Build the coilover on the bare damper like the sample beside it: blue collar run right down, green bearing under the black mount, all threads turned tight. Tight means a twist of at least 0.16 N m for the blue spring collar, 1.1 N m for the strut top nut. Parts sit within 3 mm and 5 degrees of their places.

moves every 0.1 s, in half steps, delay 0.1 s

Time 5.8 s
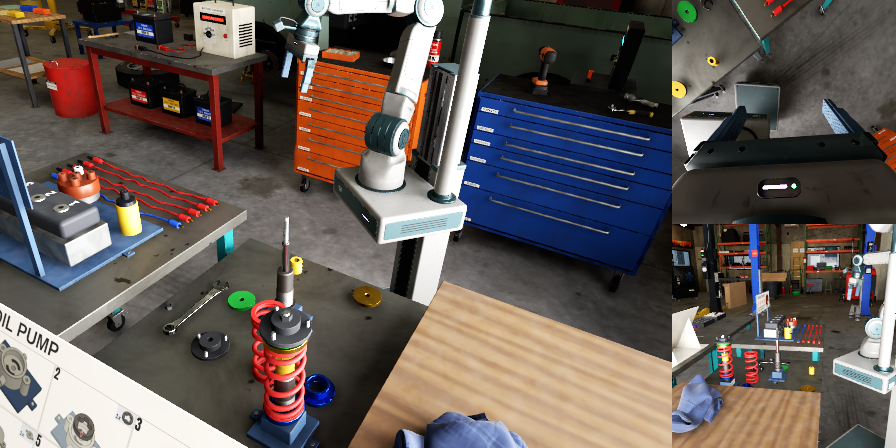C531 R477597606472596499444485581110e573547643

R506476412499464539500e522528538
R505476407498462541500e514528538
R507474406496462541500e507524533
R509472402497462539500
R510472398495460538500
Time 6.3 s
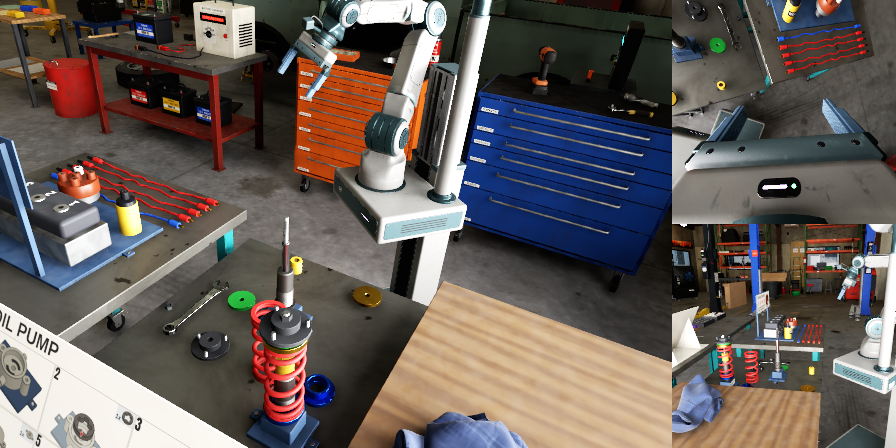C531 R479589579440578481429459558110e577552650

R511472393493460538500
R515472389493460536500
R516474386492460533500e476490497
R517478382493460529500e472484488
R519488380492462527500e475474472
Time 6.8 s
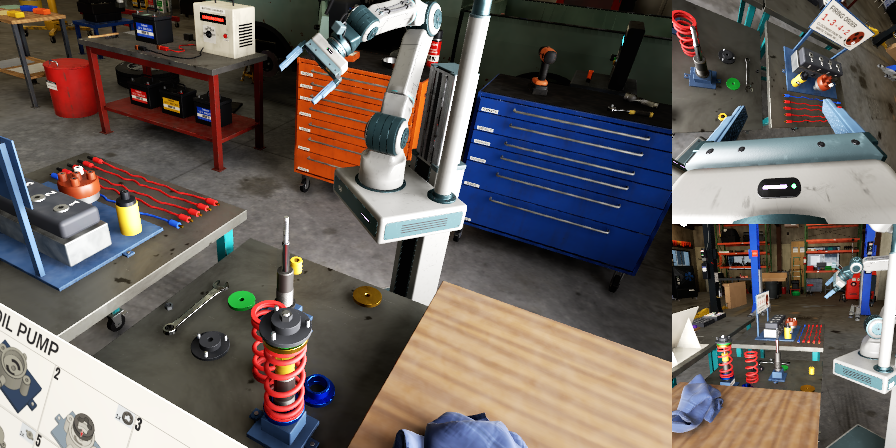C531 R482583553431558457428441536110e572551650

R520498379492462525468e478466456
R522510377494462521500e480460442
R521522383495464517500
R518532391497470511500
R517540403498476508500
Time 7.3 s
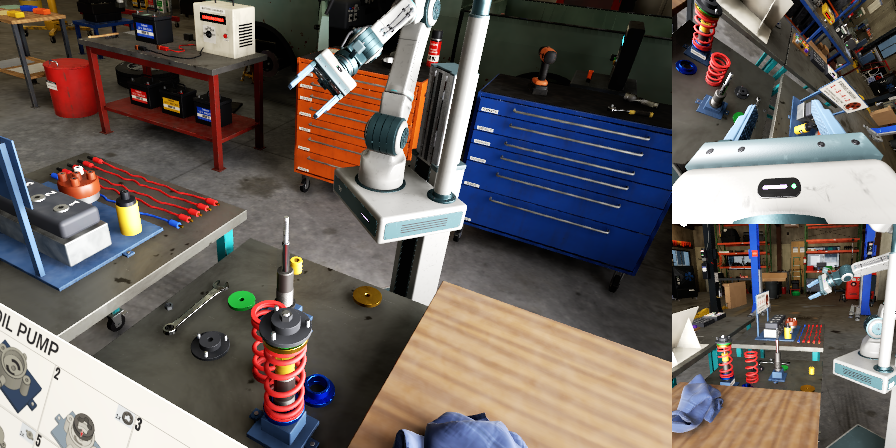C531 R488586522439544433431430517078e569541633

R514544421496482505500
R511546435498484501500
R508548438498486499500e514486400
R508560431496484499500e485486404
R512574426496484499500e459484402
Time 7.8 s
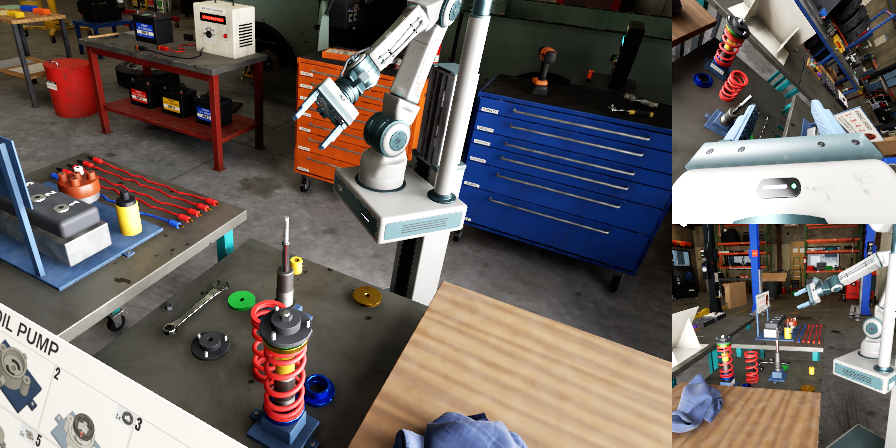C531 R491599502450541424431428507078e575536605

R515586423497484497500e428482407
R514590427495484494500e382484427
R511580436494488492500e339490460
R509564448494492492500e310502487
R511560451495494490500e311520483
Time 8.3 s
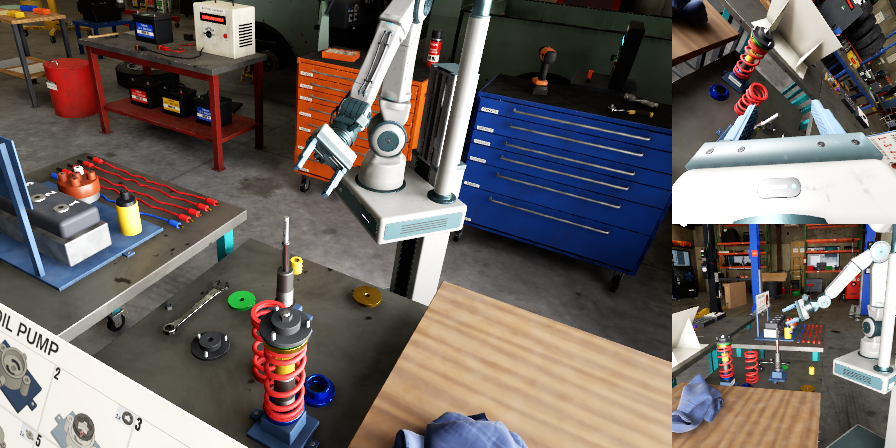C531 R495619485461540417427432502078e542533590

R513574443495494488500e315542455
R514590433496496486500e330566426
R513596429493502483500e353582406
R514594431491506481500e384590400
R514594431492510479500e409594400
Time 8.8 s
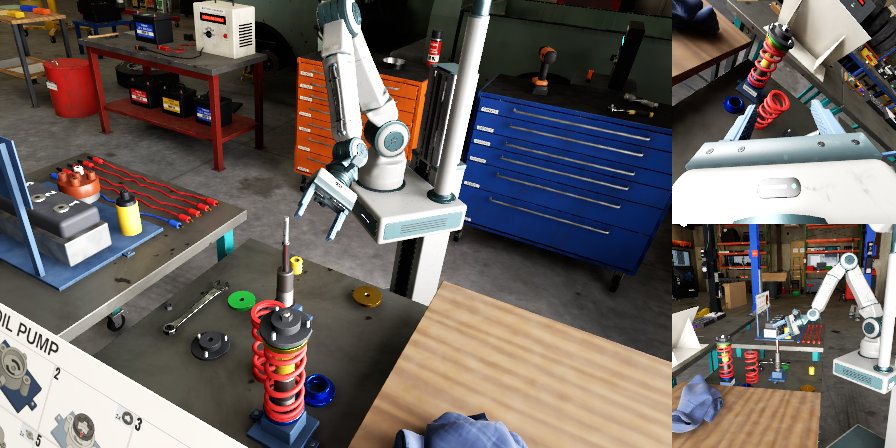C531 R498641467466539414418443506078e501550571

R512594433494514477500e429598401
R510594432495520475500e450600401
R510592432495524474500e468600405
R510594432498528472500e483598409
R509594434500532471500e497598413
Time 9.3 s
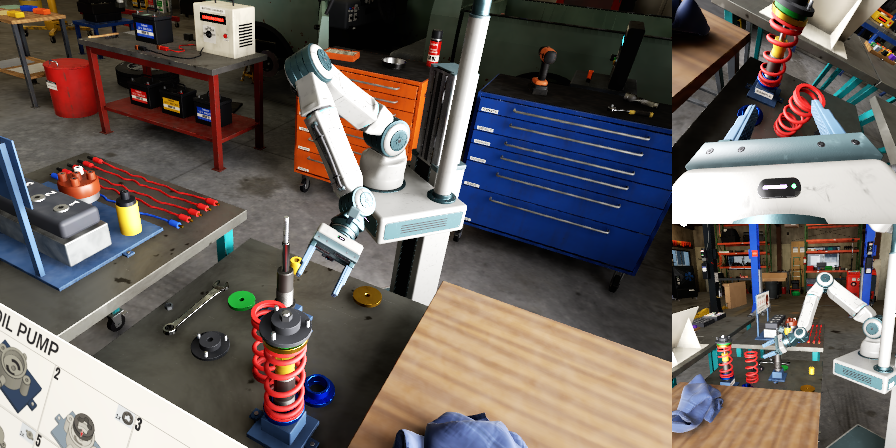C531 R501669447459545421410465527078e489577546

R511596436499536468500e506598418
R511594436499538468500e515600423
R508590440500542466500e521598431
R509586442500544466500e527592439
R510582447501542469500e531592445
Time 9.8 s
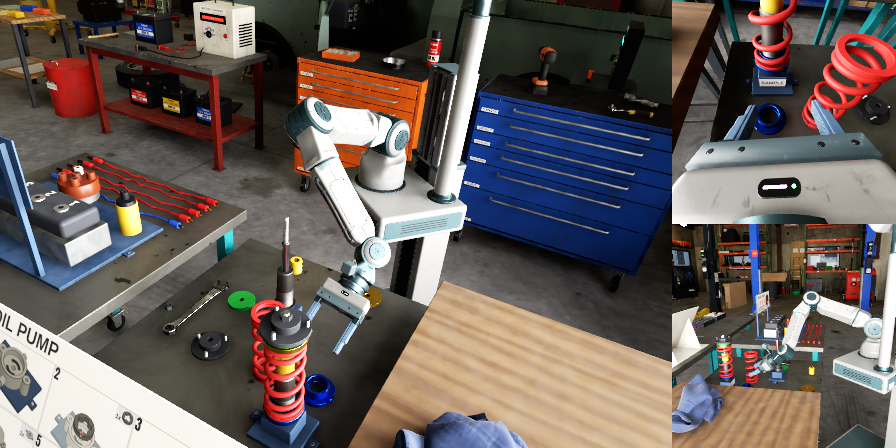C531 R502690432448557436418489556078e493603526

R511576451500538471500
R505548468499524481500
R502516488
R500498500499500498500
hold
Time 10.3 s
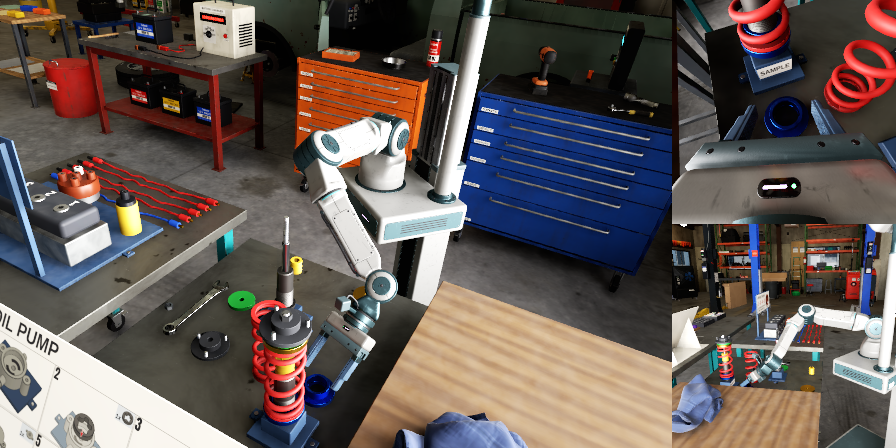C531 R504701426446564446429500571078e497614520

hold
hold
hold
R495514496
R490530493
R490540493
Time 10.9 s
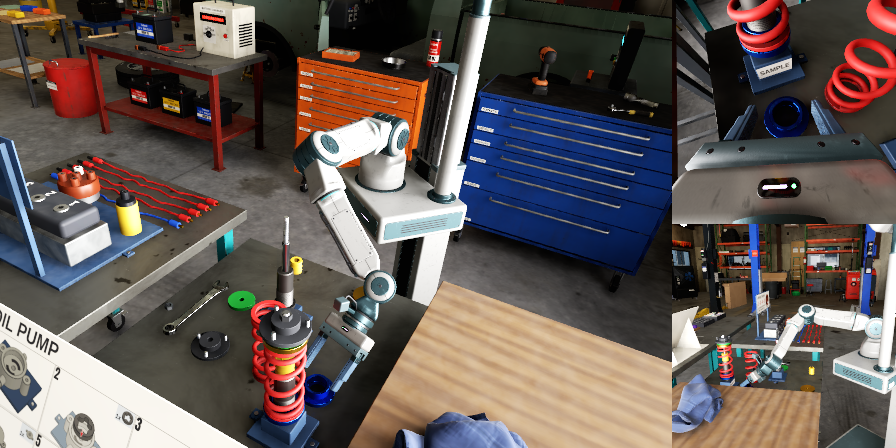C531 R503704425446564446429500570078e497617519

R492534493
R497520497
R498506499
hold
R499500502500500500471
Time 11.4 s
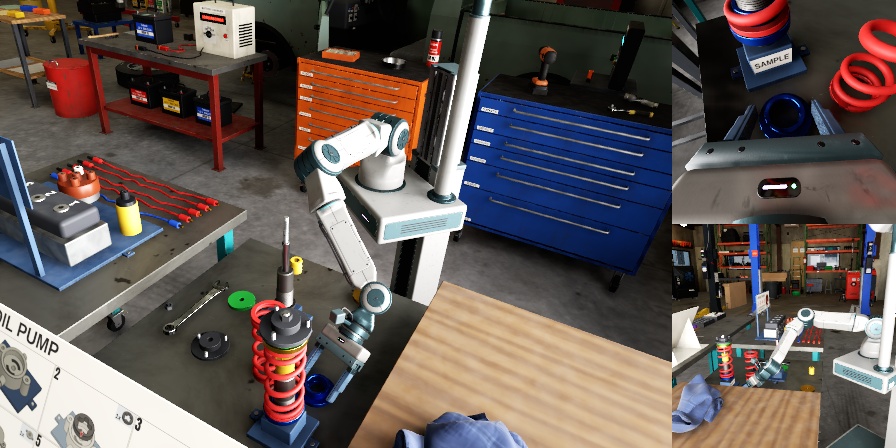C531 R502709424446564445429500570078e498620518

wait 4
R500500500500500500494
hold
hold
R501472504
R502444509500496500500e482458518
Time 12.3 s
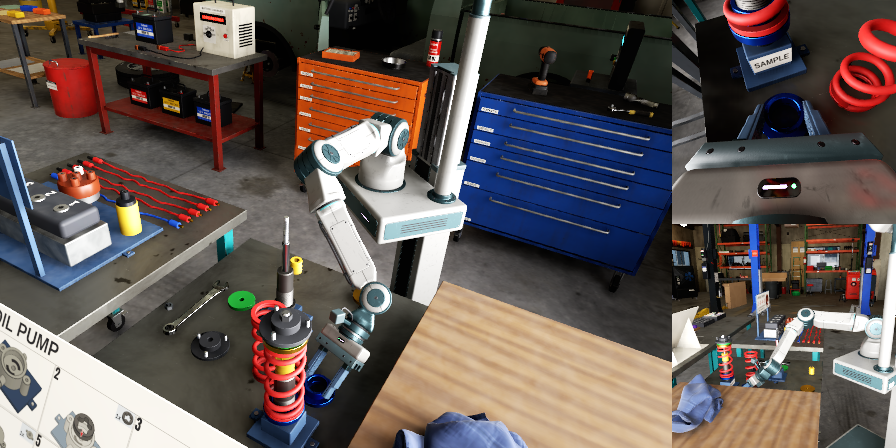C531 R502707424446564446429500570053e498619519

R506420516500476500500e462434537
R511416524500456500500e447418557
R514408531500448500500e445406571
R519404535498446499500e450404581
R520402537498444499500e459404586
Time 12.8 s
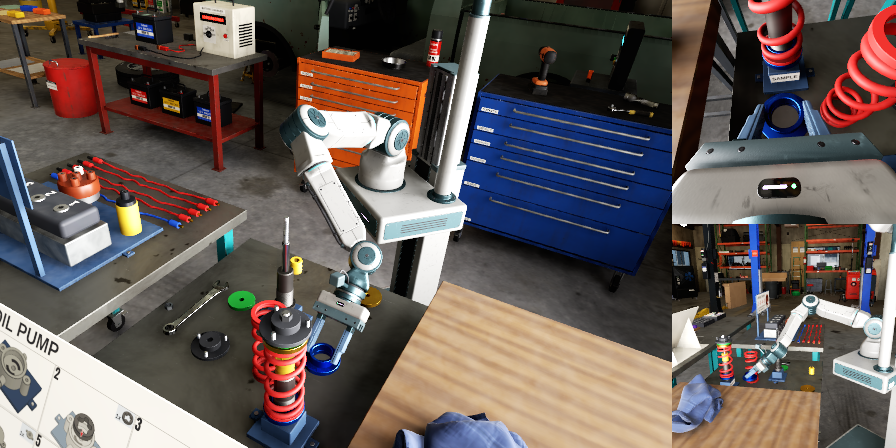C531 R505685431468564430409500542053e486597534

R519402541500444500500e472406588
R519400541500444500500
R521402542500444500500
R521404542500444500500
R519404541500444500500
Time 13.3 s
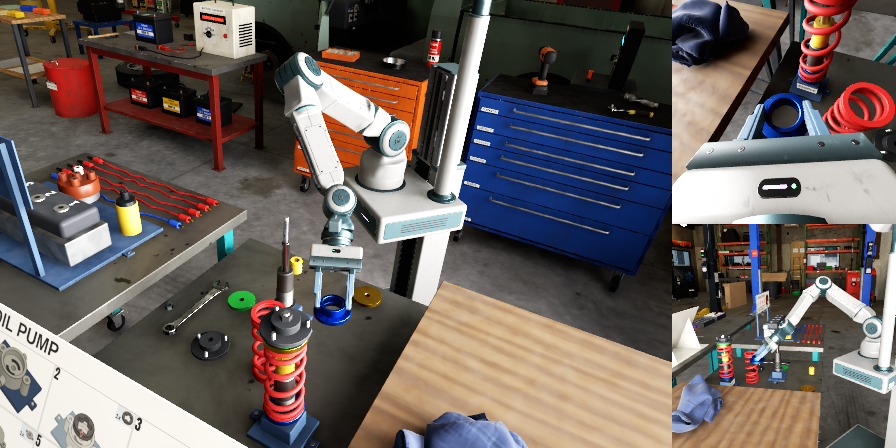C531 R510660442505564424400499493053e485572555

R517408541498444499500
R513412541498444499500
R509418540501444498500
R505424539501444498500
R501432540500442500500e511488514
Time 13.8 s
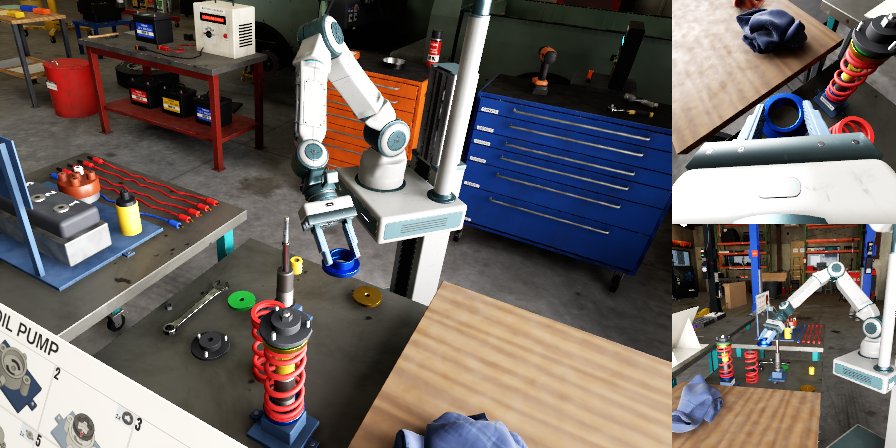C531 R514639453541564436416500446053e496555565

R494436542498444499500e498500508
R484434545498446499500
R472432552500446500500
R450442554500446500500
R433458555500444500500
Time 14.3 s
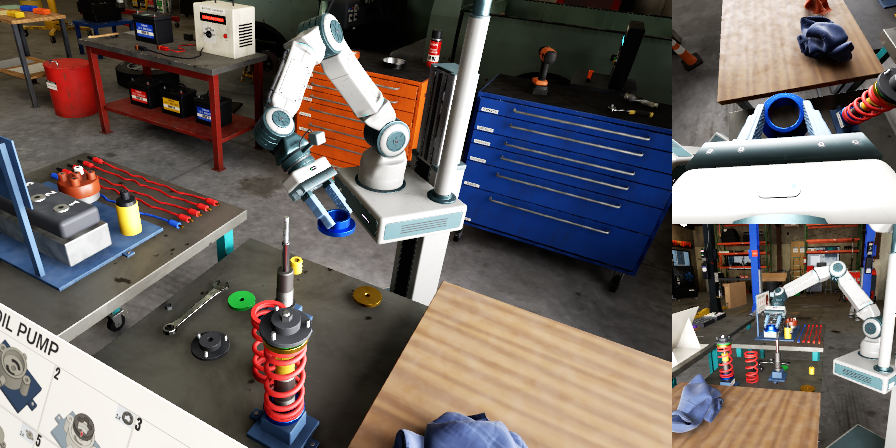C531 R508622465566565463451500413053e494557567

R415478552499444498500
R408494548501444498500
R414514541500448500500
R431532534500454500500
R453556524500470500500
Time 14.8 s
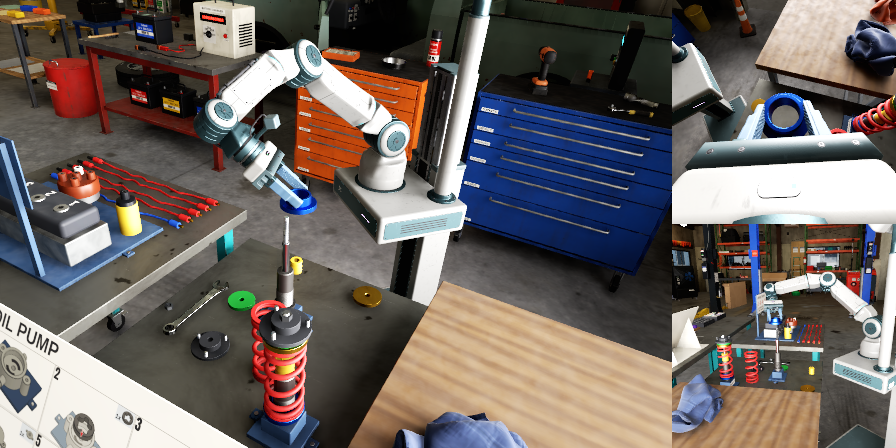C531 R487622477576564496495500400053e482575557

R471576512
R488586505
R498592501
R500594500
R498592499
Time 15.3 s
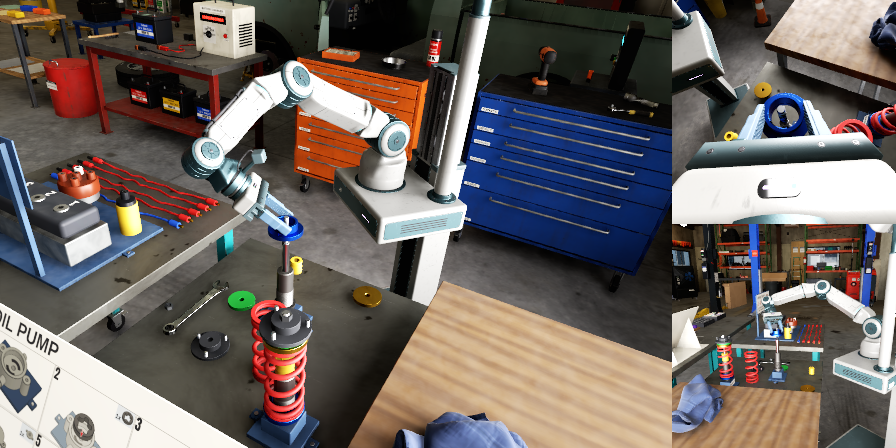C531 R483647479577564501501500400053e476585555

R500584500
R500572500
R500542500
hold
R500500500
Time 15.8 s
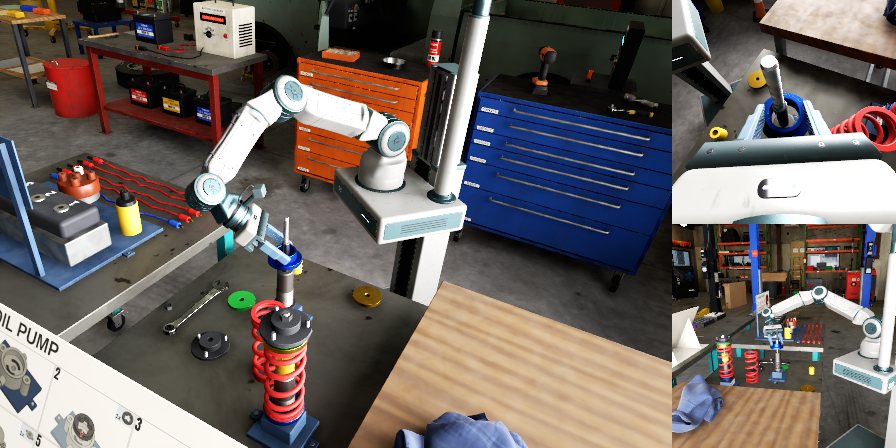C531 R483659479576564501501500400053e473592553

hold
hold
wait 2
R501508504
R502518507
R502526507
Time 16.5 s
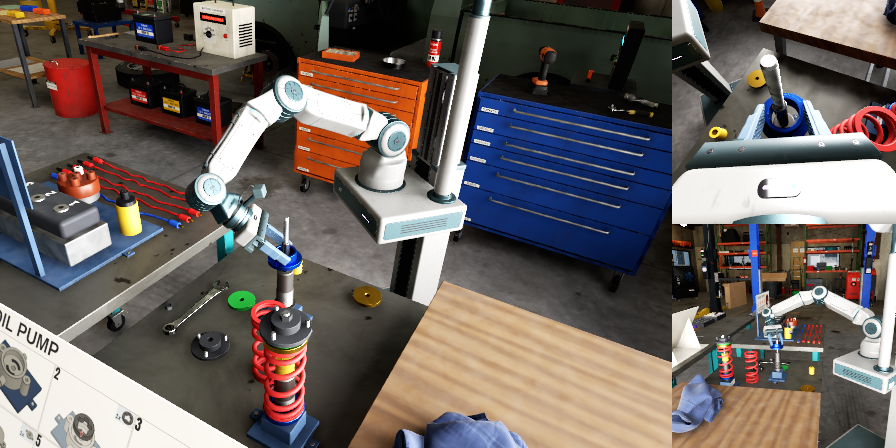C531 R483661479576565501501500400053e473592554

R501528502
R500528500
R500528500
R500530500
R502536501
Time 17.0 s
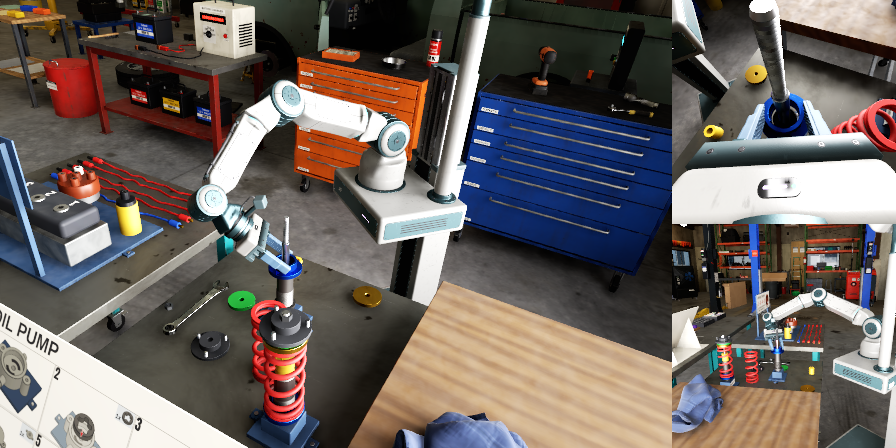C531 R484669480576564501501500400053e472596553

R500542500
R499548502
R499552502
R500552500
R500550500
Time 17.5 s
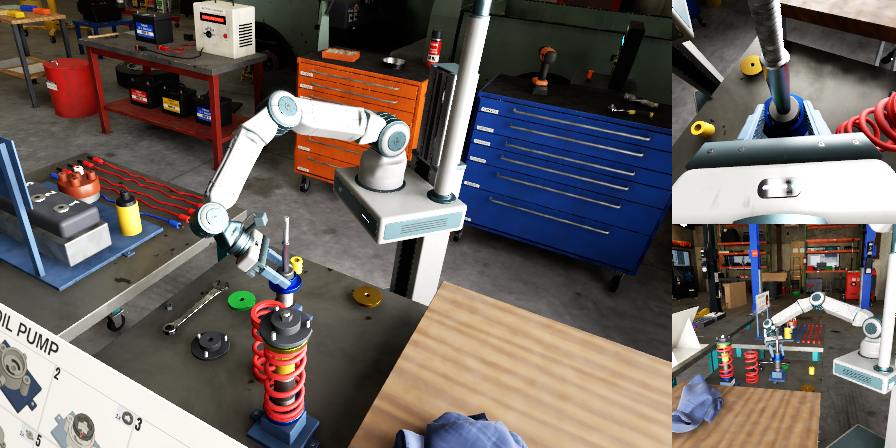C531 R484680480577564501501500400053e470604551

R500548500
R500540500
R500528500
R500514500
hold
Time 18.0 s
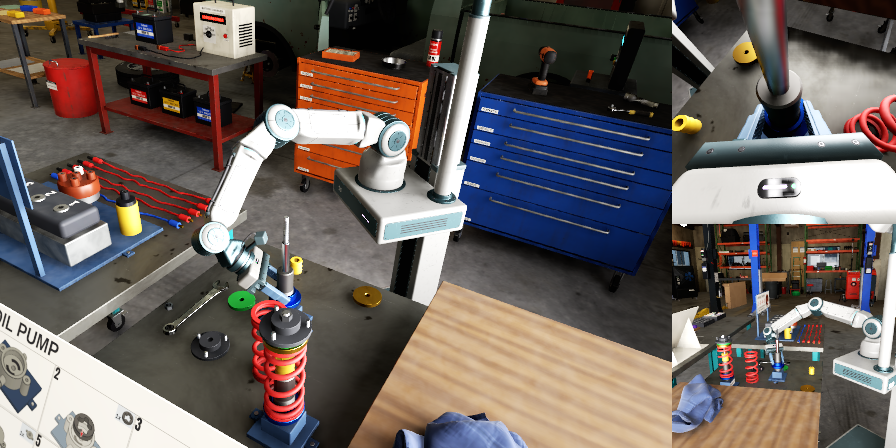C531 R484690480576564501501500400053e470610549

hold
R500504500500516500500
R501504498500534500500
R499502498500552500500e481454555
R499502496500562500500
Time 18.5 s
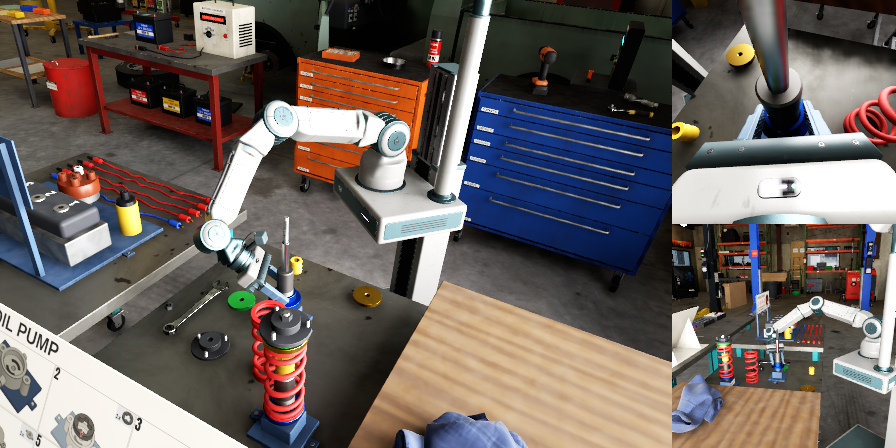C531 R484690479576564489485500401053e467604556

R499502496500574500500
R497502497500580500500
R497502497500582500500
R495502496500582500500
R494502498502582501500
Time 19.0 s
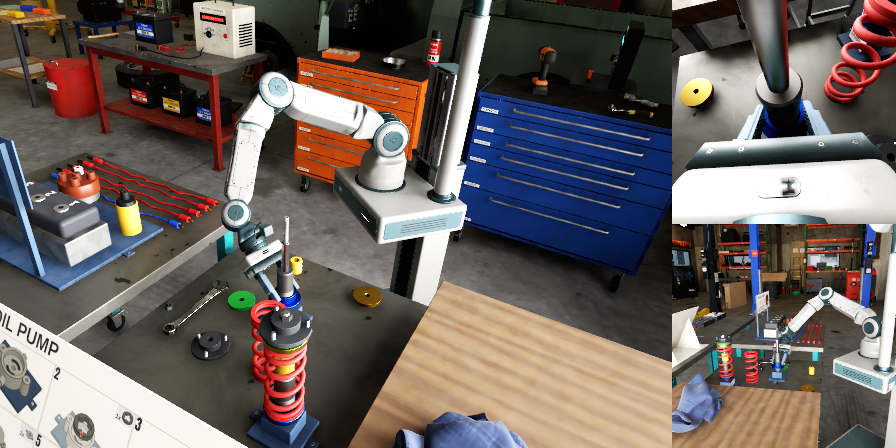C531 R483690478547564439421499439053e463593577

R496502501502582499500
R495504503502580499500
R497504503502578499500
R496502505502578499500
R496502505502580499500e485606489
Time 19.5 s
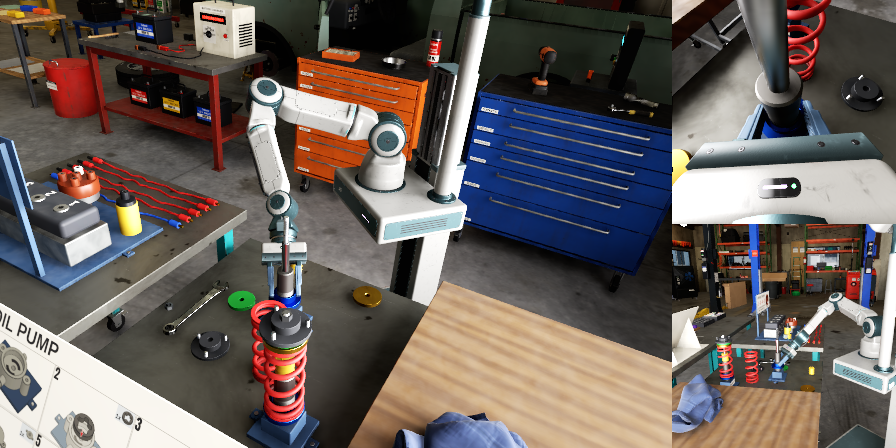C531 R482691477499564423400499501053e455615595

R496502505502582499500
R496502507501582498500e506570418
R497502510501582498500e516556400
R497502510501582498500e525550391
R499502510501578498500e533542393
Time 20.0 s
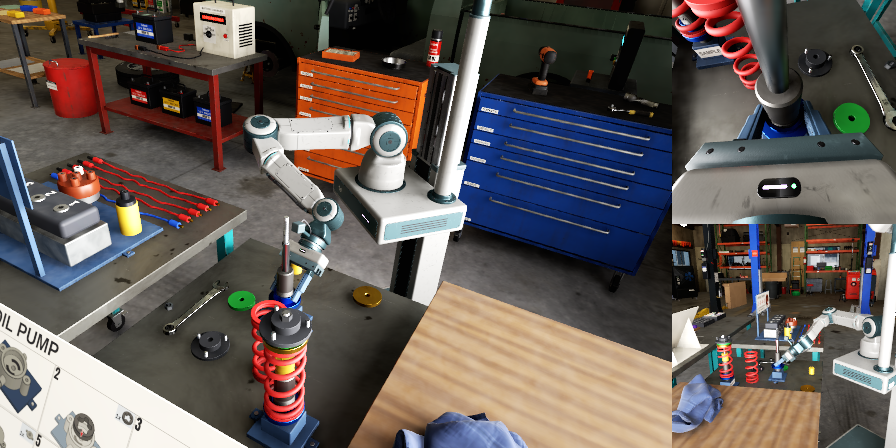C531 R480690478447564444427500568053e457632573

R498502512501574498500e536526402
R501502511501560498500e536500415
R501502511501544498521e526484441
R504502507501512498500e509460476
R503500503501480498500e495444509
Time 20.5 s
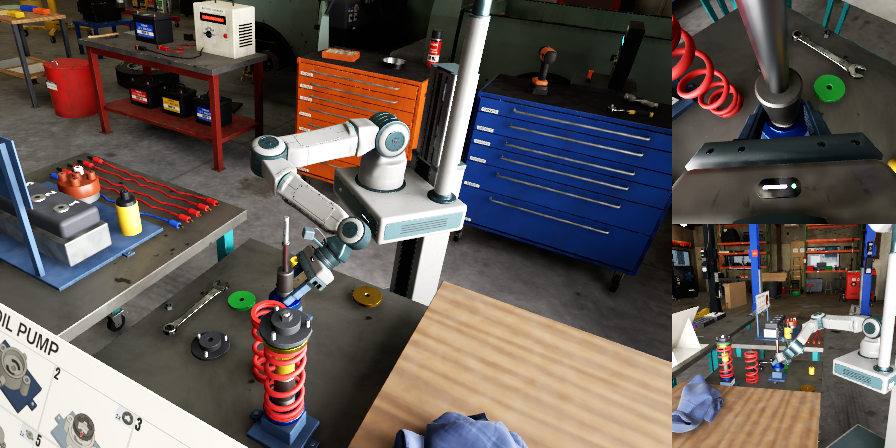C531 R479691479427564477471500596073e464631555

R501498498500454500500
R499498496498436499500
R504500495499424498500e463458604
R506498495501418498500
R506498495500414500500e476456616
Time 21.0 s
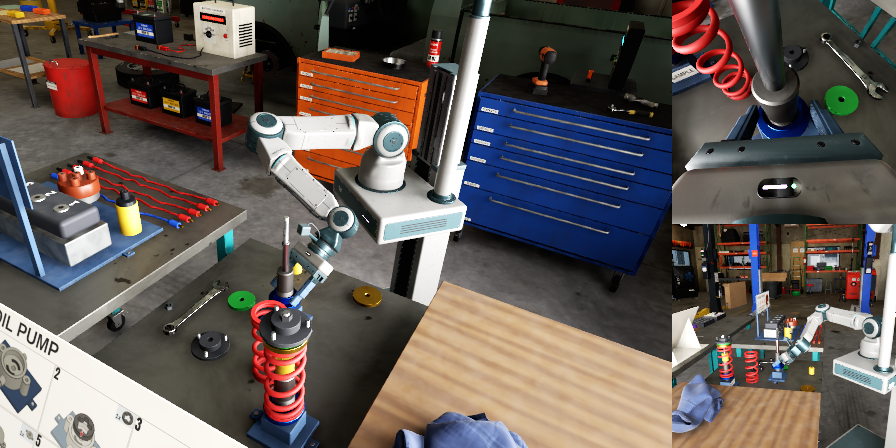C531 R480691478447564445428500569074e457618575

R505498497498414499500
R505496497498414499500
R505496497498414499500
R505498497498414499500
R504498499499414498500
